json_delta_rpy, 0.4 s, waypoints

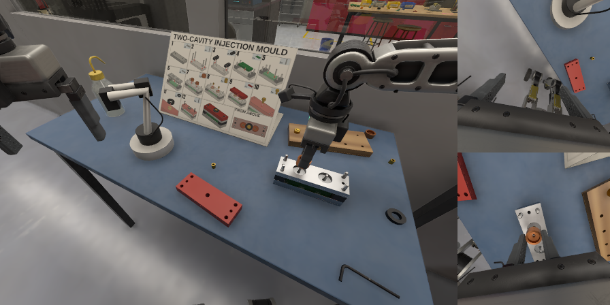R 399 -206 941, 0 1 -100, 86 -50 -1, 30. L 350 250 1070, 0 0 -100, 20 -98 0, 110. Base. Camera 121 -5 1254, 70 -5 -71, -6 -100 0

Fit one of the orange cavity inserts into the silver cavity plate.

{"right": {"position": {"x": 1.5, "y": 0.3, "z": -6.8}, "rotation": {"roll": -0.5, "pitch": -0.4, "yaw": -0.1}, "grip": 0.00}, "left": {"position": {"x": -0.1, "y": 0.1, "z": 0.1}}, "base": {"forward": 0.2, "left": 0.0, "turn_left": 0.0}}
